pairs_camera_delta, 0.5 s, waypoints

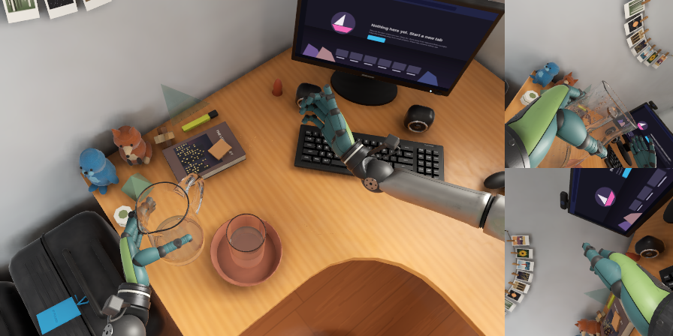R 110 -124 928, -95 -25 -19, 11 -83 55, 0, tips 64 96 80, 23 80 105, 5 84 111, -13 78 106, -31 68 91. L -172 104 823, 67 -64 36, 74 59 -34, 96, tips 14 12 123, 20 -104 125, 2 -101 125, -14 -104 122, -28 -105 102. Camera 981, -1 -46 -89

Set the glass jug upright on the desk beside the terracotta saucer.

R: position x=+0 y=+0 z=+0 thumb thumb_x=+0 thumb_y=+0 thumb_z=-1 index index_x=+0 index_y=+0 index_z=+0 middle middle_x=+0 middle_y=+0 middle_z=+0 ring ring_x=+0 ring_y=+0 ring_z=-1 little little_x=+0 little_y=+0 little_z=+0 | L: position x=+22 y=+81 z=-40 rotation rx=+0.5 ry=-4.7 rz=-9.9 grip=-11 thumb thumb_x=+7 thumb_y=-45 thumb_z=+3 index index_x=+0 index_y=+18 index_z=+4 middle middle_x=+2 middle_y=+16 middle_z=+0 ring ring_x=+0 ring_y=+4 ring_z=+1 little little_x=+0 little_y=+0 little_z=+0
